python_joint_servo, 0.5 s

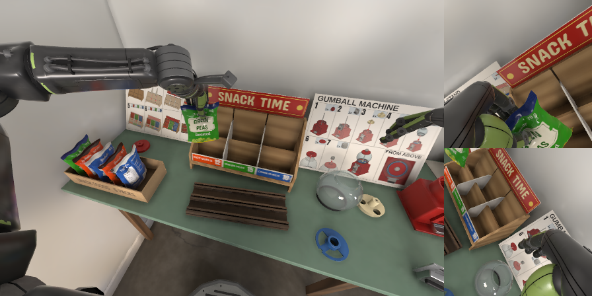R joints 111 85 -77 120 -77 81 -169, 378 -323 337, 0 1 -100, 89 46 0, 96, tips 15 -12 123, 21 106 124, 4 106 125, -13 107 122, -28 104 102. L joints 117 40 -106 109 66 -71 77, 543 144 279, 13 1 -99, -99 -5 -13, 4, tips 17 -35 125, 22 -55 126, 5 -54 124, -13 -57 121, -27 -62 109. Torso joints 461. Base. Head 9 45. Camera 103 12 582, 70 11 -71, 16 -99 0
right.servo_j([1.932, 1.491, -1.343, 2.091, -1.348, 1.416, -2.942])
right.gripper.move(0.096)
right.move_thumb(0.015, -0.012, 0.123)
right.move_index(0.021, 0.106, 0.124)
right.move_middle(0.004, 0.106, 0.125)
right.move_ring(-0.013, 0.107, 0.122)
right.move_little(-0.028, 0.104, 0.102)
left.servo_j([2.036, 0.700, -1.855, 1.903, 1.148, -1.248, 1.352])
left.gripper.move(0.004)
left.move_thumb(0.017, -0.035, 0.125)
left.move_index(0.022, -0.055, 0.126)
left.move_middle(0.005, -0.054, 0.124)
left.move_ring(-0.013, -0.057, 0.121)
left.move_little(-0.027, -0.062, 0.109)
torso.move(0.461)
base.move(0.000, 0.000, 0.000)
head.move(0.158, 0.787)

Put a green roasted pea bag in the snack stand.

right.servo_j([1.931, 1.492, -1.344, 2.092, -1.348, 1.415, -2.942])
left.servo_j([1.960, 0.580, -1.774, 1.681, 1.290, -1.012, 0.926])
left.gripper.move(0.000)
left.move_thumb(0.017, -0.040, 0.124)
left.move_index(0.021, -0.052, 0.124)
left.move_middle(0.005, -0.052, 0.123)
